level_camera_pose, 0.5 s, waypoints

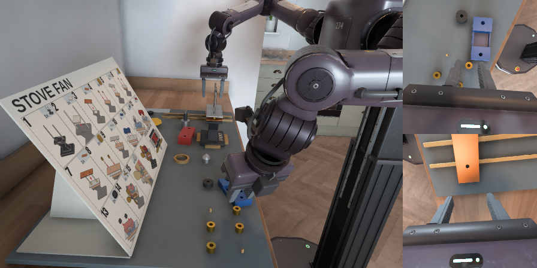R 61 287 1067, 0 100 0, -100 0 2, 62. L 94 316 425, -15 89 43, 94 0 34, 30. Base. Camera 381, 2 40 91, 100 -5 0
R515572517500600500400500502062 L523579356485589543594500534030 B500500500

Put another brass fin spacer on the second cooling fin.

L523588357485589543594500534030
